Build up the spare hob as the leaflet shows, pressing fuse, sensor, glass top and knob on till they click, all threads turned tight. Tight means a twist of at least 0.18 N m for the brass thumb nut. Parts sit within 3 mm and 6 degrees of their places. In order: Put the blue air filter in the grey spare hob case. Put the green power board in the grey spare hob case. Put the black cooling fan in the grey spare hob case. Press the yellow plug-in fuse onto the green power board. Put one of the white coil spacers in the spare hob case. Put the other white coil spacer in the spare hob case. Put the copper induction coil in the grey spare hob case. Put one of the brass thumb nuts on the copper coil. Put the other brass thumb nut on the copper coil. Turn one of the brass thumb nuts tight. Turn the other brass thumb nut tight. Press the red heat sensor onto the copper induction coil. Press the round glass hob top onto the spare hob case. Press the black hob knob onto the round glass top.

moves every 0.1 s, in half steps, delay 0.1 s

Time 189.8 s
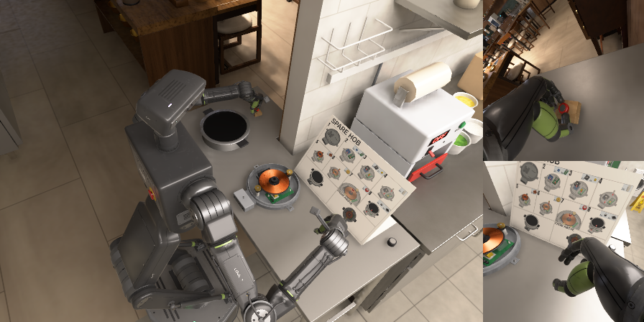C550 R574771406471588537579500561036t515521625i523572625m507573625r490540566l478539559e513753328 L523796589500600500452500412012t517473606i518436607m506457574r490460566l479461559e437747545

Lm500500497l501500497
Lt500496499i500504499m500500497r500500497
Lm500500497r500500497l501499498
L497500500m500500497l500500498
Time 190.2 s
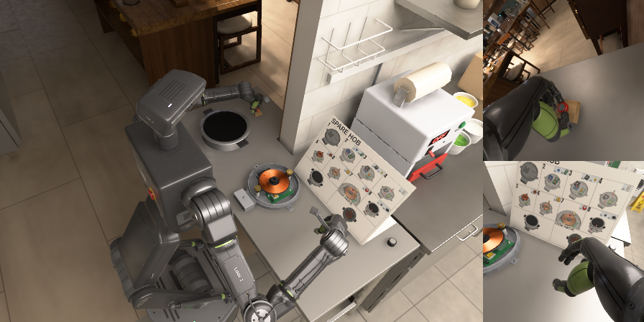C550 R574771406471588537579500561036t515521625i523572625m507573625r490540566l478539559e513753328 L523796588500600500452500412008t517470606i518438607m506457570r490460562l479460556e437747545

Li501505499m500500497r500500497l500500498
L498502501m500500497l500500498
L498504501t500497499m501500497r500499497l500499498
hold
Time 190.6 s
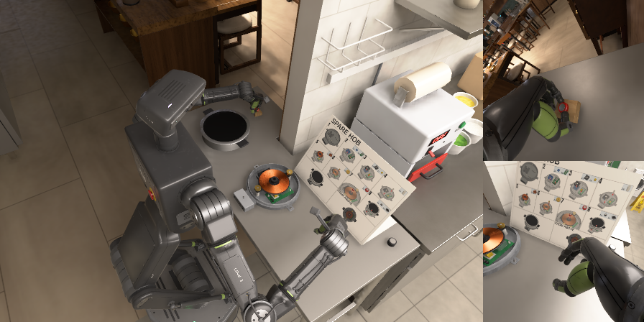C550 R574771406471588537579500561036t515521625i523572625m507573625r490540566l478539559e513753328 L523796588500600501452501412008t518470606i518438607m506457566r490460559l479460553e437747545

Lm500499498r500499498l500499498
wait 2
L497500500m500499499r499499499l500499499
L497494500
L497488500
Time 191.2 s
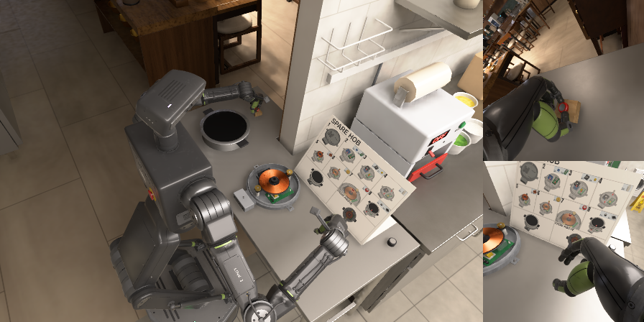C550 R574771406471588537579500561036t515521625i523572625m507573625r490540566l478539559e514753328 L523796588500600500452500412008t517470607i518438608m506455563r490458556l478458551e437747545

L497482502
L492470506
L488460507499502498500
L485452484499506498500
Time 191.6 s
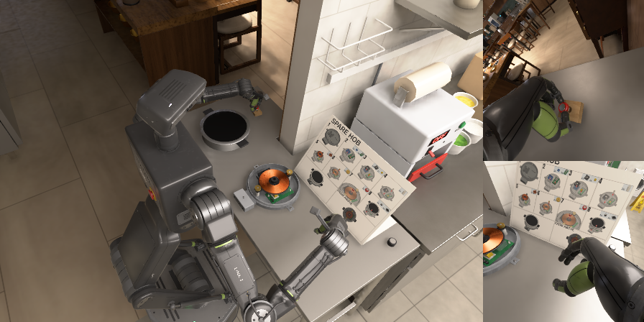C550 R574771406471588537579500561036t515521625i523572625m507573625r490540566l478539559e513753328 L522791589500600500451500413009t517470607i518438608m506455563r490458556l478458551e436745547

L485450454500510500500
L492456426500512500500
L502464406500516500500
L508474394498518501500
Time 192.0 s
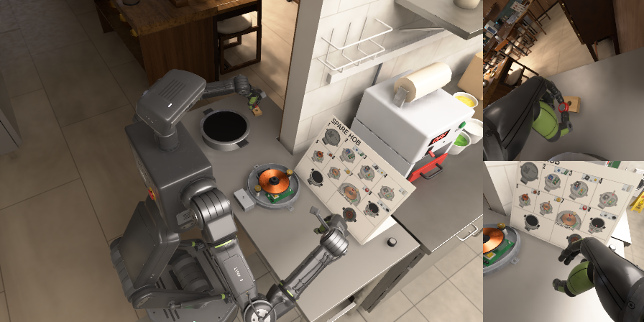C550 R574771406471588537579500561036t515521625i523572625m507573625r490540566l478539559e513753328 L521782575501600501444501417009t517470607i518438608m506455563r490458556l478458551e430744548

L510478393498518501500
L513480393498520501500e510504497
L513482393498522501500
L514484392497524500500
